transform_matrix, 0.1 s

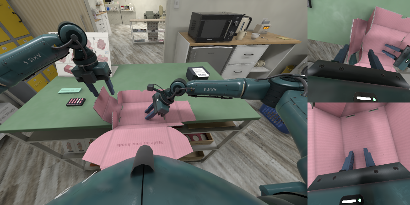R 431 1 878, -1 63 -78, 100 2 1, 30. L 459 180 1009, 0 -8 -100, 0 -100 8, 60. Base. Head -4 45. Camera 108 -6 1288, 70 -5 -71, -7 -100 0
right matrix: -0.021 1.000 -0.009 0.431 0.777 0.022 0.629 0.001 0.629 0.007 -0.778 0.878; gripper: 0.030
left matrix: 1.000 -0.005 0.001 0.459 -0.004 -0.997 -0.075 0.180 0.002 0.075 -0.997 1.009; gripper: 0.060
base: 0.000 0.000 0.000
head: -0.074 0.792

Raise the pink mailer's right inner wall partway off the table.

right matrix: -0.019 1.000 -0.010 0.431 0.790 0.021 0.613 0.000 0.613 0.004 -0.790 0.865
left matrix: 0.998 -0.070 0.004 0.468 -0.069 -0.991 -0.116 0.191 0.012 0.115 -0.993 1.021
